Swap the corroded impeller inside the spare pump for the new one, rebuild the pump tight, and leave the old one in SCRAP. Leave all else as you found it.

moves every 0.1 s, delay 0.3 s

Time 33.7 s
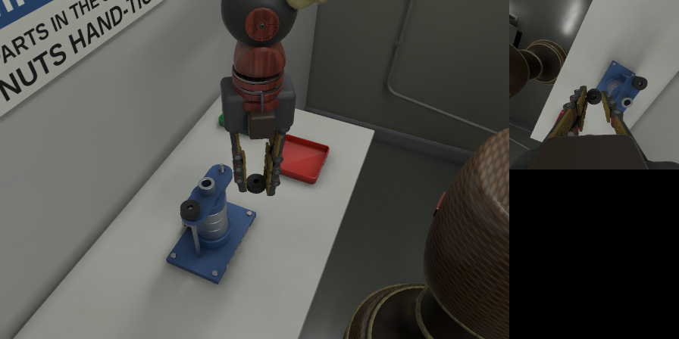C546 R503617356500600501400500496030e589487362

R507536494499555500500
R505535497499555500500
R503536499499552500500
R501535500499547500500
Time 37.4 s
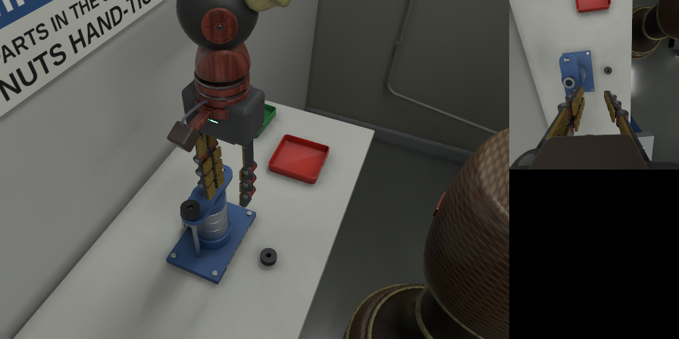C546 R490613349501600500584499445043e582490360

R484519500499525501500
R493525501499512501500
R500521501
R502513501
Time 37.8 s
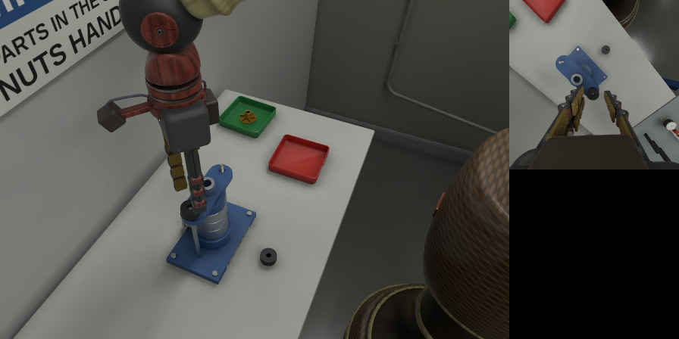C546 R476615349501600500536500407043e572497359

R502504500
hold
hold
hold
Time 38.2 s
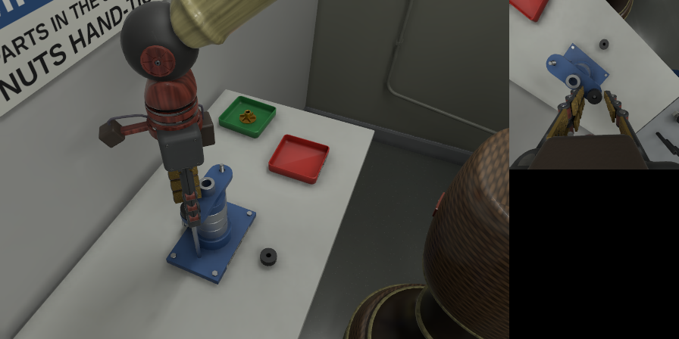C546 R476623350500600500531500405043e568501359

hold
R502498500500500500479
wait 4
R501498501
hold
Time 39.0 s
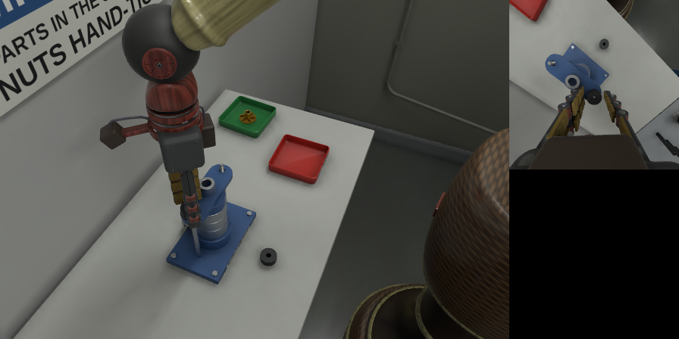C546 R476624349500600500531500405040e568501359

hold
hold
hold
R501498501500487501500
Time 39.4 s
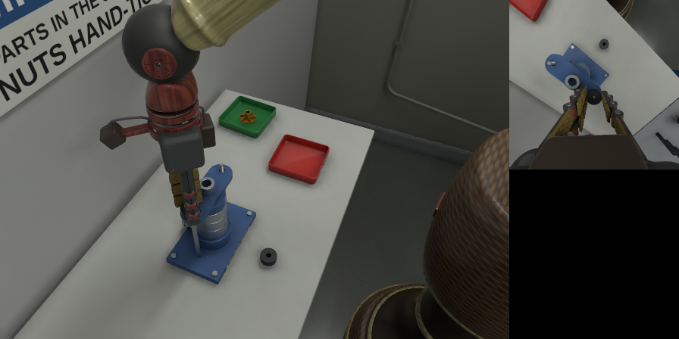C546 R476624349500600500531500405030e567501359

R501498501501463501500
R501498501501444501500
R500498501501437501500
R500498501501436501500
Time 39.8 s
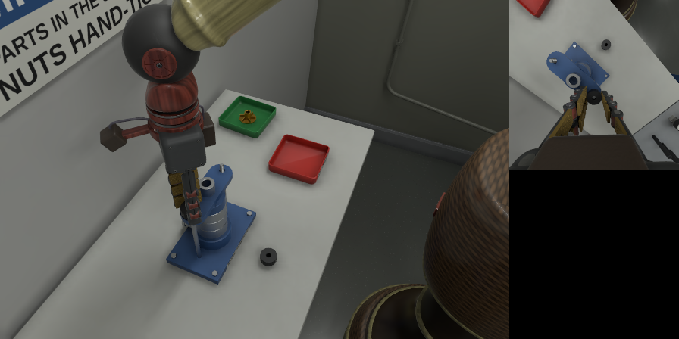C546 R476624349500600500542500409030e567501359

R500498500501436502500
R500498500501435502500
R500498500500435502500
R500498500500436502500
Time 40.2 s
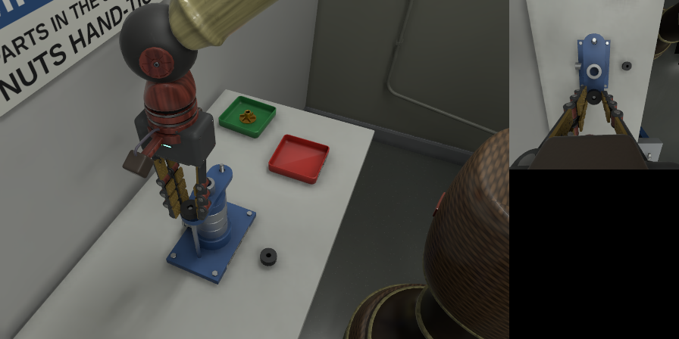C546 R475624349501600500597499474030e567502359

R501498500500436502500
R501498500500436502500
R501498499500436502500
R501498499499436502500
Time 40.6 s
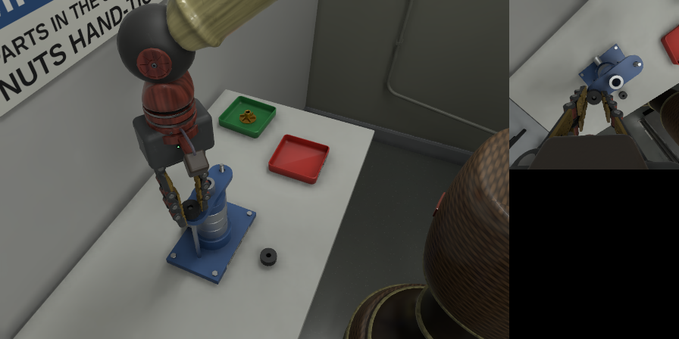C546 R475624349502600500586499551030e567502359

R501498499499436501500
R502498500499436501500
R502498500500436501500
R502498500500436500500
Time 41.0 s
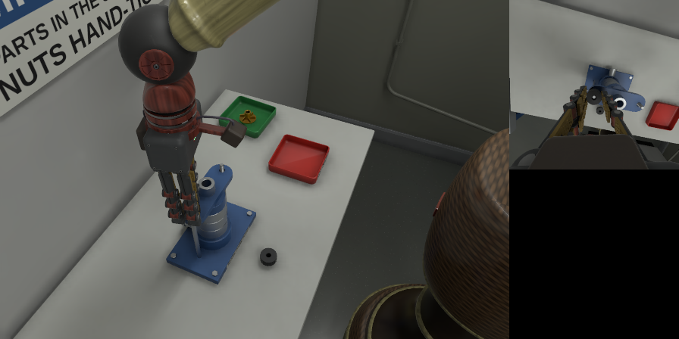C546 R475623349500600501503499600030e567502358

R502498500500436500500
R502498500500435500500
R502498500500435501500
R502498500501436501500
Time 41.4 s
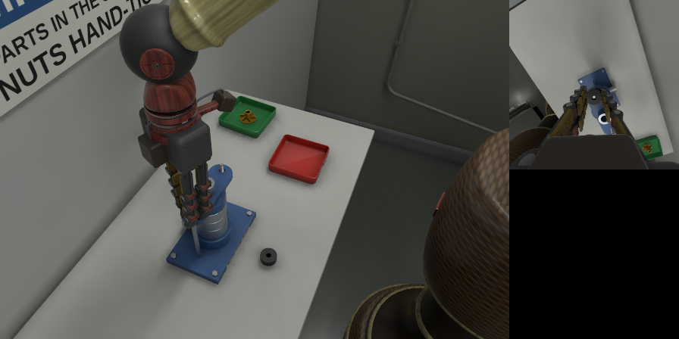C546 R475623349500600500424500565030e567502358

R502498501501436501500
R502498501501436501500
R502498501500436501500
R502498501500436501500
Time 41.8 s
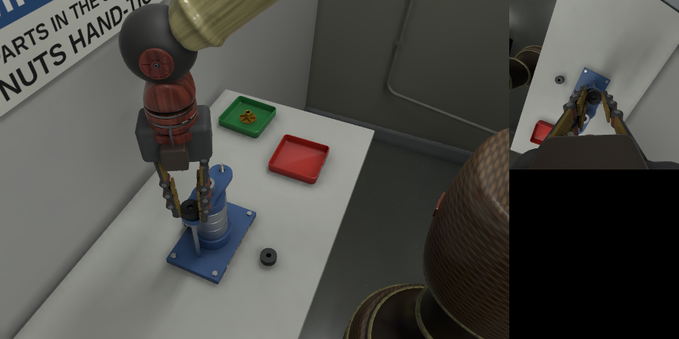C546 R475623349501600500402501480030e567502358

R502498501500436501500
R502498501500449501515
R501498501500473501508
hold
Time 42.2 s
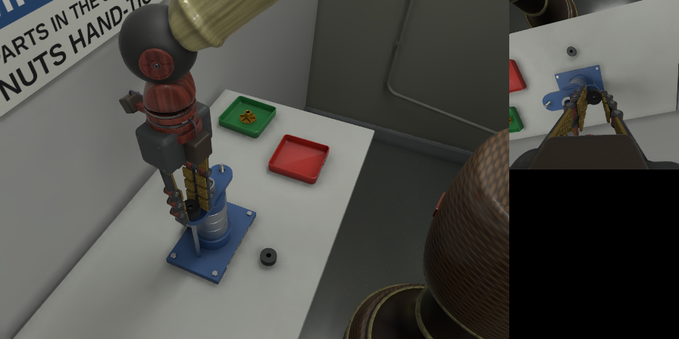C546 R476623349501600500454501411030e567502358

hold
hold
R502498501500500501500
R502498500
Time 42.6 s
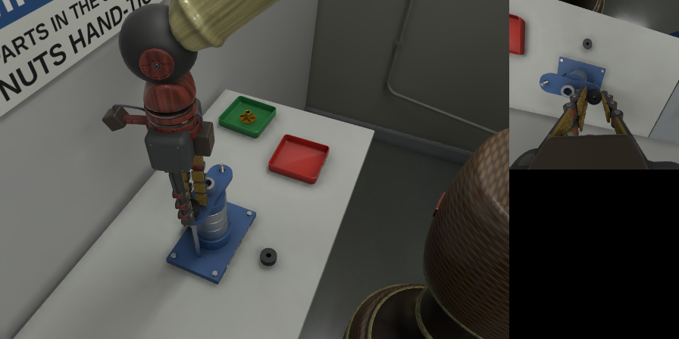C546 R476623349501600500488500401031e567502358

hold
hold
hold
R502498500500525500500
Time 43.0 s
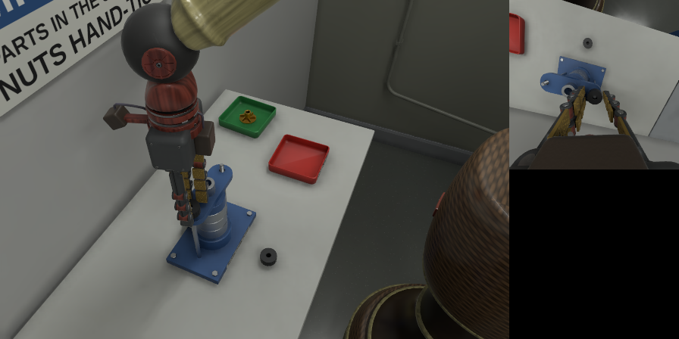C546 R476623349500600500488500401038e568501359

R502498500499550500500
R502498500499563500500
R501498500499564500500
R501498500500564500500
R501498500500564499500
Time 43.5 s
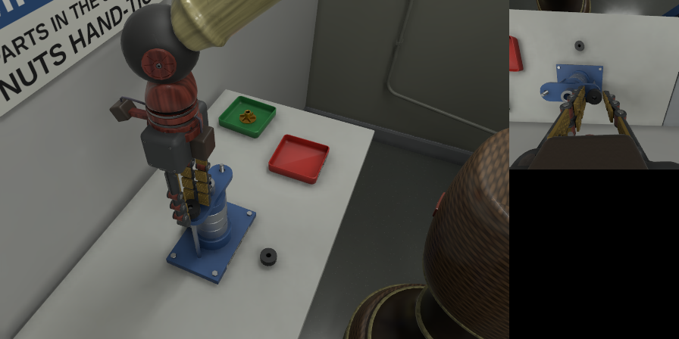C546 R476623349500600500457500410038e568501358

R501498500500564499500
R501498500499564500500
R501498500499564500500
R502498500500564500500
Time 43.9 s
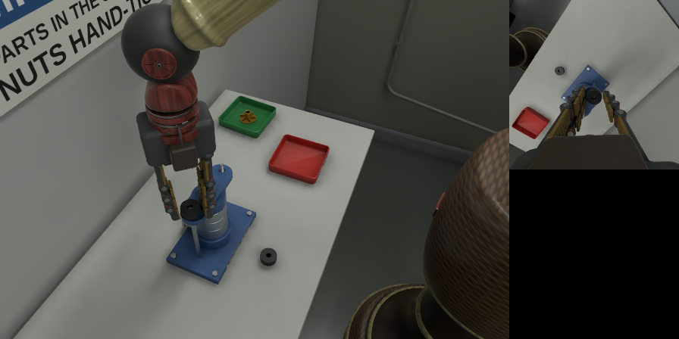C546 R475623349500600500406500467038e568502358

R501498501500564500500
R501498500500564500500
R501498501499564500500
R501498501499564500500
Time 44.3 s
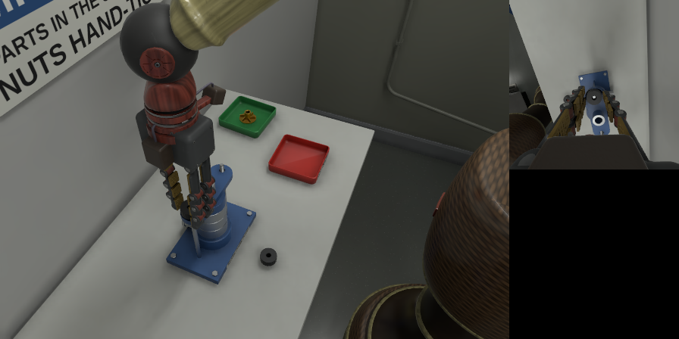C546 R475623349500600500422500563038e567502358

R502498501499564500500
R502498501499564499500
R502498500499564499500
R501498501500564500500
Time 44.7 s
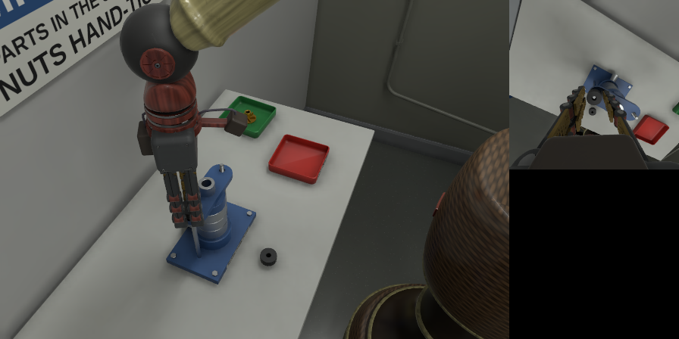C546 R475623349500600500489500599038e567502359

R502498501500564500500
R502498501499564500500
R502498500499564500500
R502498500500564500500
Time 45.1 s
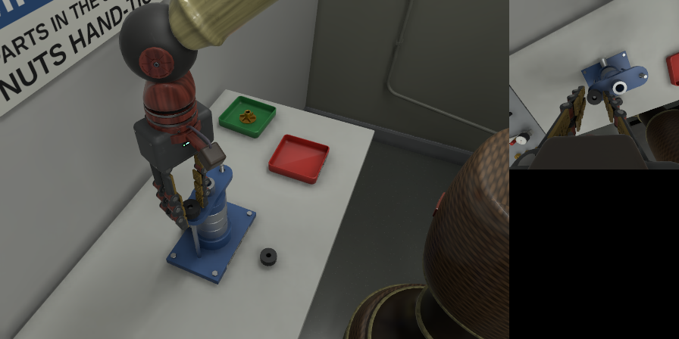C546 R475623349500600500579500562038e567502359

R502498500500564500500
R502498500499564500500
R502498500499564500500
R503498500499560500489
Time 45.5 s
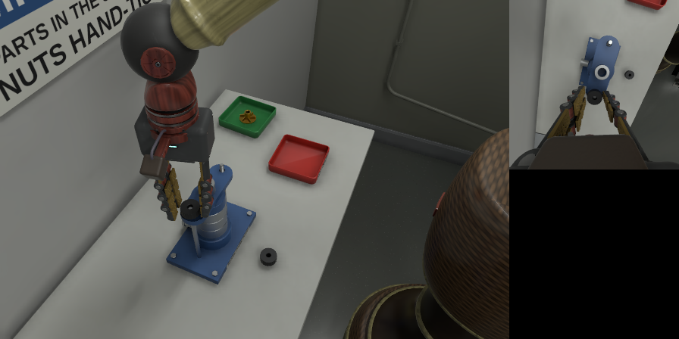C546 R475623349500600500597500477038e567502359

R502498500500539500500
R502498500500516500500
hold
hold
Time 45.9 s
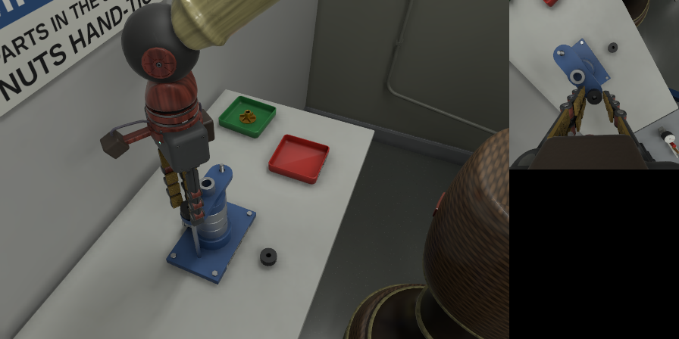C546 R475623349500600500544500410038e568501359

R501498501500500500500
hold
hold
R501498501500496500500
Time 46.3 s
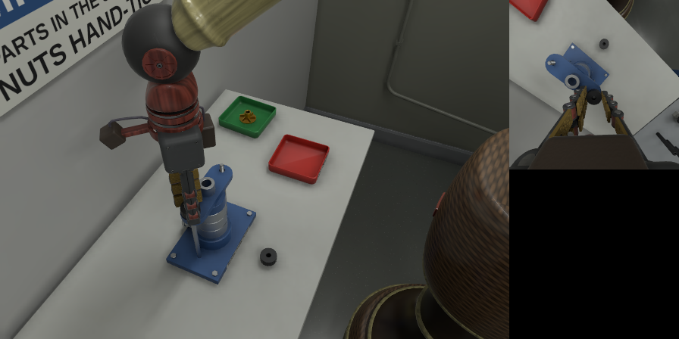C546 R476623349500600500531500405030e568501359

R501498501500475501500
R501497501501452501500
R501497501501438501500
R500497501501436501500
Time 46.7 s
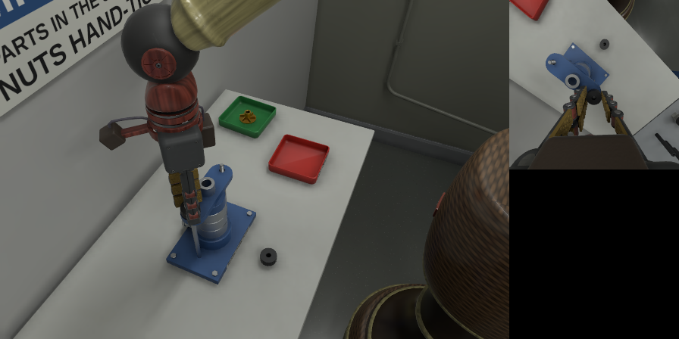C546 R476623349500600500535500406030e567502359

R500497501501436501500
R500497501501436501500
R500497501500436501500
R500497500500436501500
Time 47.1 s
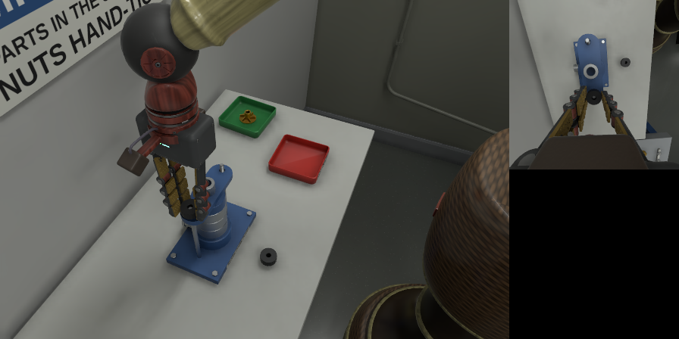C546 R476623349501600500589499454030e567502359

R500497500500436501500
R500497500500435502500
R501497500500436502500
R501497499500436501500
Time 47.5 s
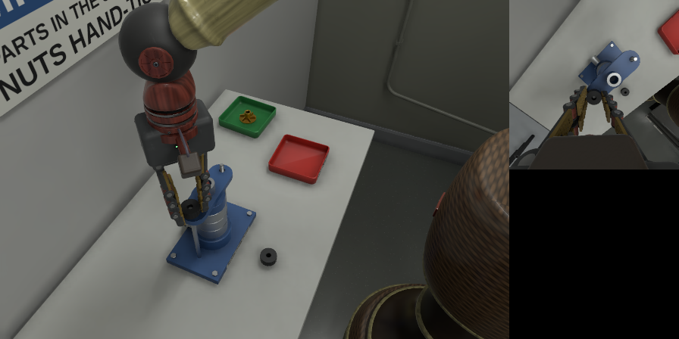C546 R475623349501600500586499550030e567502359

R501497499500436501500
R501497499500436501500
R501497499500436501500
R502497499500436501500
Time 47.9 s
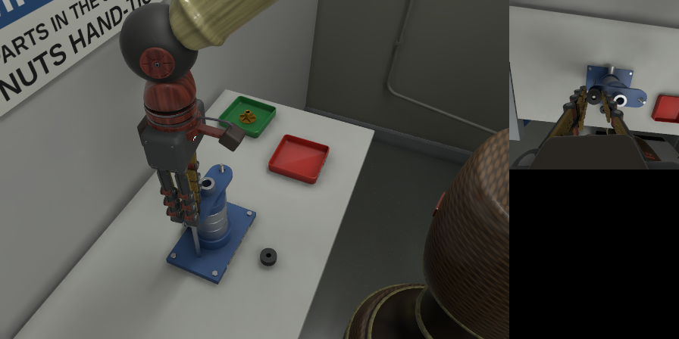C546 R475623349501600500514500599030e567502359

R502497499501435501500
R502497500501435501500
R502497500501436501500
R502497500500436501500
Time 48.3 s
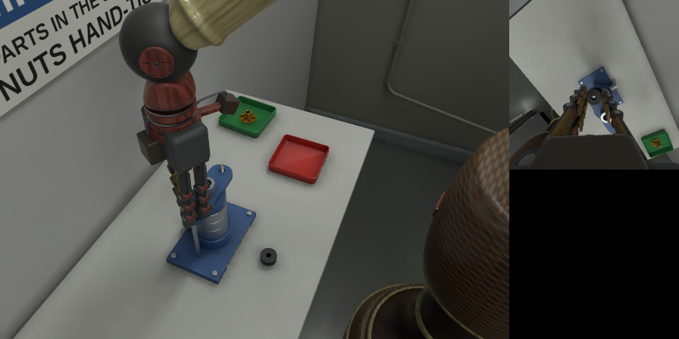C546 R475623349500600499432501573030e567502359

R503497500501436501500
R503497501501436501500
R502497501501436501500
R502497501500436500500
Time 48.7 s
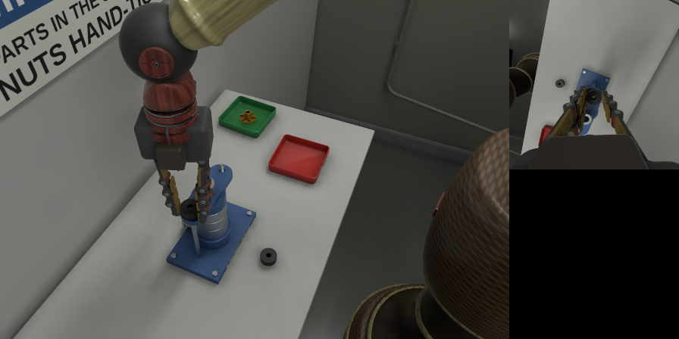C546 R475623349501600500400501491030e567502359

R502497501500436501500
R502497501500440501515
R502497501500461501508
R502498501500484500500
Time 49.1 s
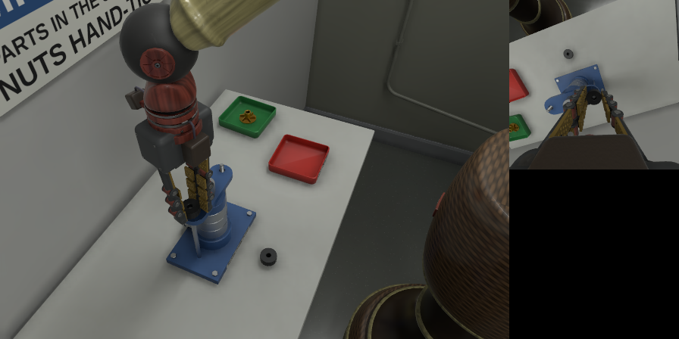C546 R475623349501600500445500417030e568501358

hold
hold
hold
R501498500
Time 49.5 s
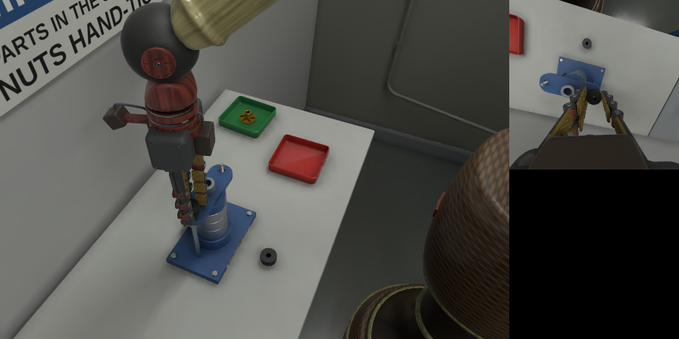C546 R476623349500600500488500401032e568501359

hold
hold
hold
R502498500500524500500
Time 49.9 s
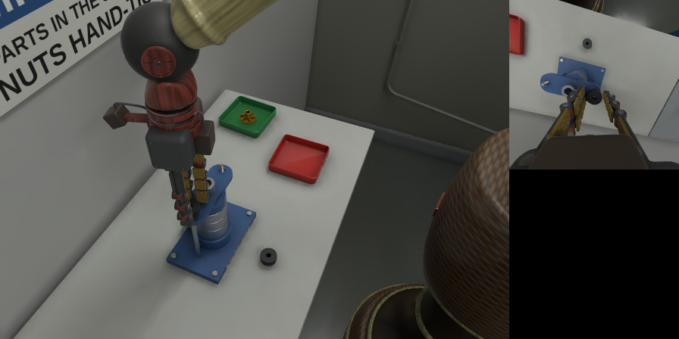C546 R476623349500600500487500401038e568501359

R502498500500549500500
R502498500500563500500
R501498500500564500500
R501498500499565500500
R501498500499564500500
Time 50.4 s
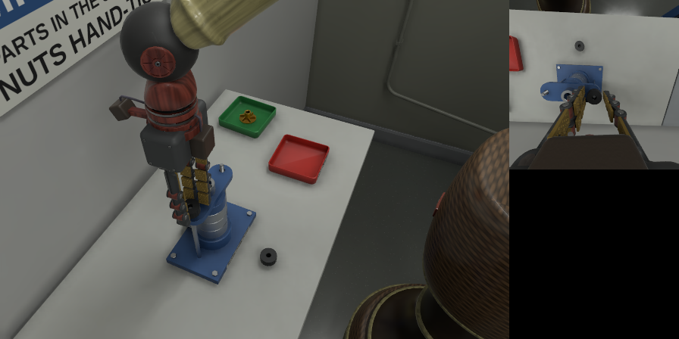C546 R476623349500600500467500406038e568501359

R502498500500564500500
R501498500500564500500
R501498500499564500500
R501498500499564500500
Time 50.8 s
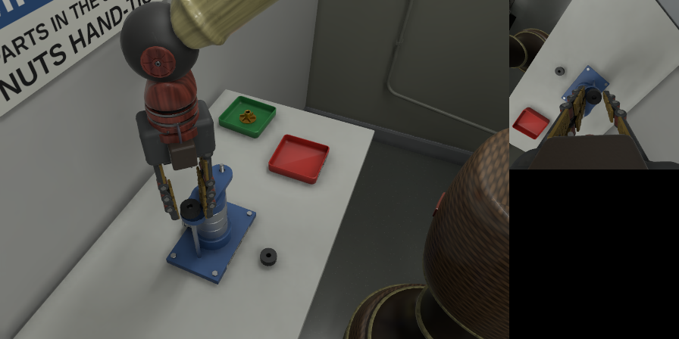C546 R475623349500600500405500467038e568501359

R501498501499564499500
R501498500500564499500
R501498501500564500500
R502498500500564500500
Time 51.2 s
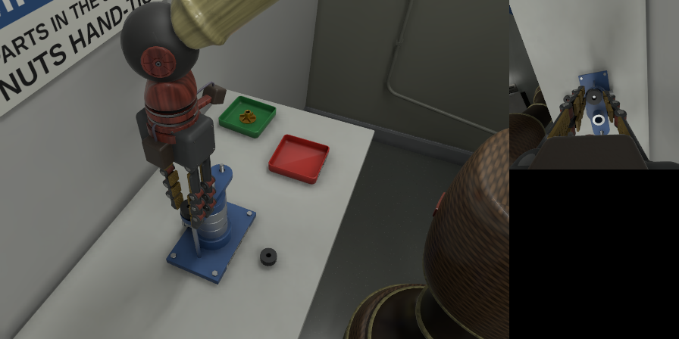C546 R475623349500600500422500563038e568501359

R502498501499564500500
R502498501499564500500
R501498501499564500500
R501498501499564500500
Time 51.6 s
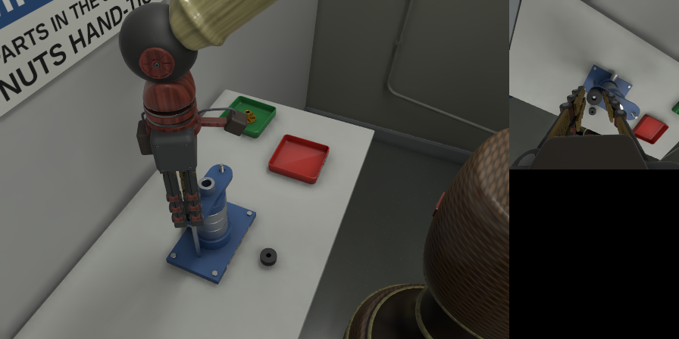C546 R475623349500600500489500599038e568501358

R502498501499564500500
R502498501500564500500
R502498500500564499500
R502498500499564500500
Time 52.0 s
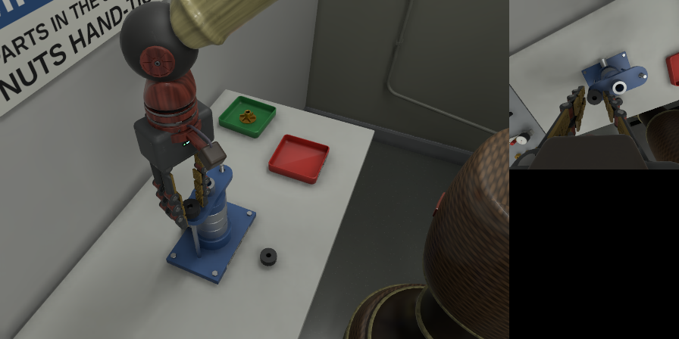C546 R475623349500600500571500570038e568501359

R502498500499564500500
R503498501499564500500
R502498500500564500500
R502498500500560500488
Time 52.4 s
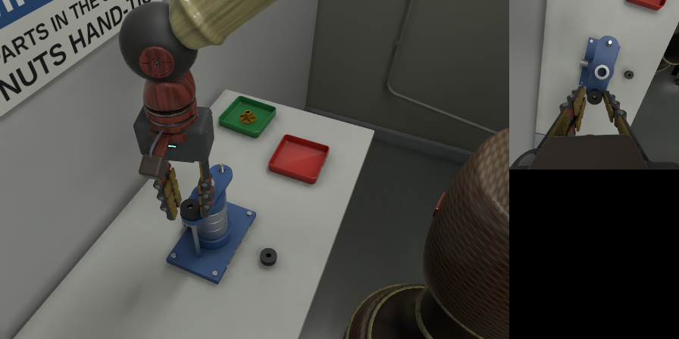C546 R475623349500600500599500488038e567502359

R502498499500539500500
R502498500500516500500
hold
hold
